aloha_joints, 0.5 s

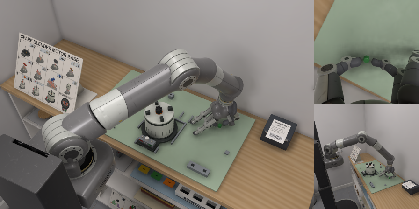R joints 40 67 15 72 -26 47 -161, 647 -326 22, 7 5 -100, -57 82 0, 25, tips 0 -25 158, 30 123 158, 0 23 159, -30 123 159. Torso joints 933. Base. Camera -338 -505 1197, 61 31 -73, 43 -90 -2
[0.698, 1.165, 0.262, 1.260, -0.455, 0.829, -2.815, 0.16, 0.000, -0.025, 0.158, 0.030, 0.123, 0.158, 0.000, 0.023, 0.159, -0.030, 0.123, 0.159, 0.933, 0.000, 0.000, 0.000]

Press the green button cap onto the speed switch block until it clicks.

[0.697, 1.175, 0.261, 1.256, -0.455, 0.821, -2.812, 0.13, 0.000, -0.020, 0.158, 0.030, 0.125, 0.157, 0.000, 0.019, 0.159, -0.030, 0.125, 0.156, 0.933, 0.000, 0.000, 0.000]
